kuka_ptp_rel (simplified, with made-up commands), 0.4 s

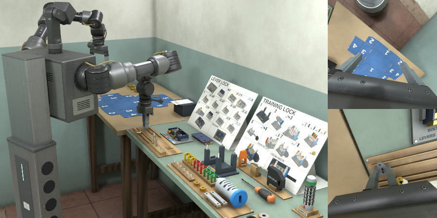R joints 96 16 -115 101 -65 1 21, 496 -129 826, 0 0 -100, -45 -89 0, 22. L joints 130 28 -127 90 -75 35 145, 561 293 1089, 0 0 -100, 0 100 0, 110. Torso joints 699. Base. Camera -1047 -1542 1609, 73 61 -31, 64 -77 0

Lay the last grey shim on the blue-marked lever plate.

R: PTP_REL {A1 3.76, A2 3.00, A3 1.11, A4 2.49, A5 -1.74, A6 2.89, A7 -0.62}
R: GRIP(13.3)
L: PTP_REL {A1 -0.02, A2 0.00, A3 0.08, A4 0.17, A5 0.03, A6 -0.10, A7 0.19}
